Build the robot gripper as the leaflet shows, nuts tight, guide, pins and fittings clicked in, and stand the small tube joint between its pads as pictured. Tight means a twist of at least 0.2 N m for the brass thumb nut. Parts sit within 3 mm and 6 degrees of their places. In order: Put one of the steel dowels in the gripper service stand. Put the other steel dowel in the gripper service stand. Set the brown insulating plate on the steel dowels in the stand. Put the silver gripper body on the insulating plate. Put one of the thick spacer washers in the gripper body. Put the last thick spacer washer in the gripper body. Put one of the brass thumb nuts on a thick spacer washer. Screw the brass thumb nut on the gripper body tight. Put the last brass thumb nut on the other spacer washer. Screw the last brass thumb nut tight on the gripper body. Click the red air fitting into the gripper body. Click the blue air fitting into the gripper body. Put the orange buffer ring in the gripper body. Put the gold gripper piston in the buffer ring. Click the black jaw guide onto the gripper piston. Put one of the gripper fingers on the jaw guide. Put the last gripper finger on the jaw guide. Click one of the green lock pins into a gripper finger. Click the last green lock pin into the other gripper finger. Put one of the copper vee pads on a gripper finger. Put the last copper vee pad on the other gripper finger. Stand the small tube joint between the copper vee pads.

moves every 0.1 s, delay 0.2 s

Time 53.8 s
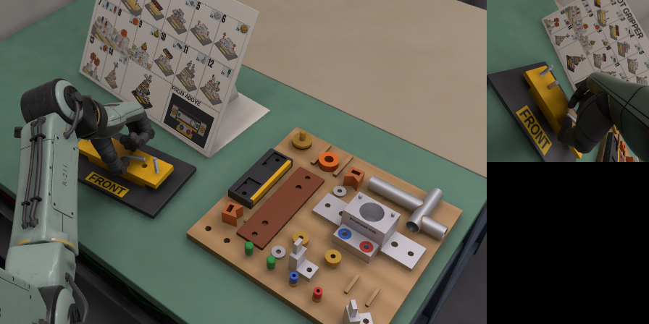C548 R439697434525597494525500597010t522536629i523579630m508552587r486548578e432651322

Ri500499501
R501500500
R501493500500500501500i500498501
R501486500501500503500
R504488499502499509500i500498500
R507494498503499515500i500498499
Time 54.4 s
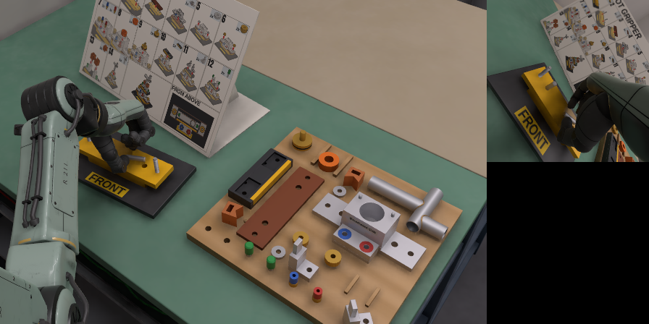C548 R440695434524597494525500597010t522536629i523578631m508552589r486548580e432651322

R508498498504499518500
R508499498504499518500
R508499499504499518500
R507501499504499518500
R507502498504499518500
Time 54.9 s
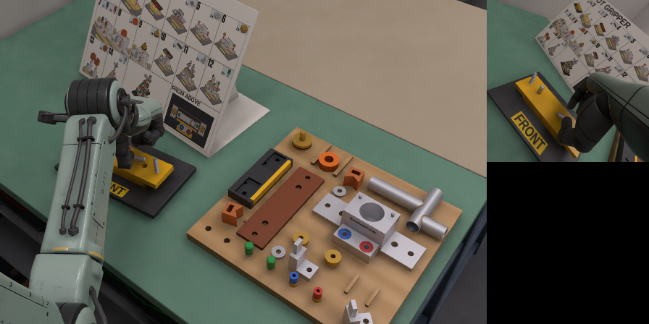C548 R442692433495600501523500597009t522536629i523576631m508552589r486548580e437652318

R507502498504499516500
R505501499502499510500
hold
hold
hold
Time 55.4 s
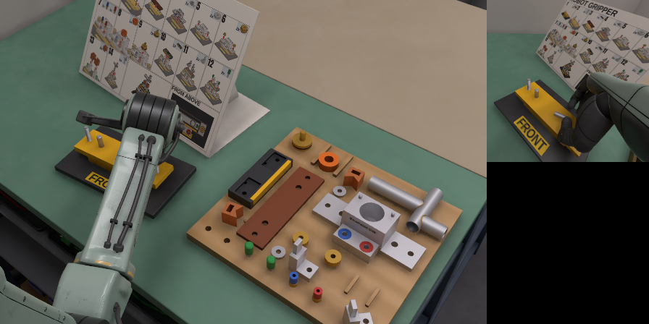C548 R444693433470595507521500598009t522536629i523576631m508552589r486548580e441653315

R499506500
R498512500501499500500
R498512500
R499509500
R500505500
